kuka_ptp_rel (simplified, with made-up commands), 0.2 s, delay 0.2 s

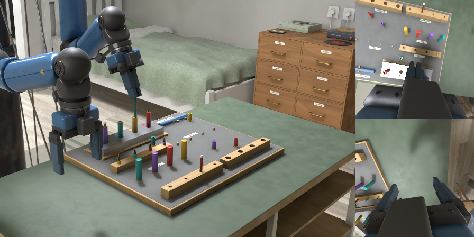R joints -4 30 78 -1 -108 4, 611 -187 976, 0 0 -100, 0 -100 0, 94. L joints -13 -8 133 -5 -99 11, 442 143 1020, 42 0 -91, 0 -100 0, 6. Torso joints 772. Base. Camera 1453 -784 1474, -63 69 -36, 73 68 3

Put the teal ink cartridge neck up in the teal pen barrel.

R: PTP_REL {A1 0.03, A2 0.06, A3 -0.15, A4 0.02, A5 0.07, A6 -0.03}
L: PTP_REL {A1 -1.63, A2 -2.15, A3 0.22, A4 -0.65, A5 1.72, A6 1.63}
L: GRIP(0.0)
